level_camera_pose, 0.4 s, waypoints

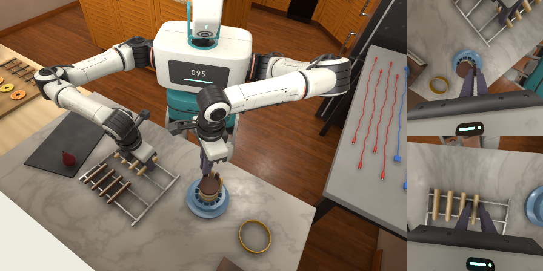R -159 712 444, 13 98 16, 80 0 -60, 27. L 35 607 371, -1 100 0, -34 0 94, 9. Base. Camera 1618, 4 77 63, 100 -5 0
R460678361513598516580500440027 L509652343499600500466500594009 B500500500

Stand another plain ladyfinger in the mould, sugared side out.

R460678361512598517580500440027 L509653343500600500466500594007
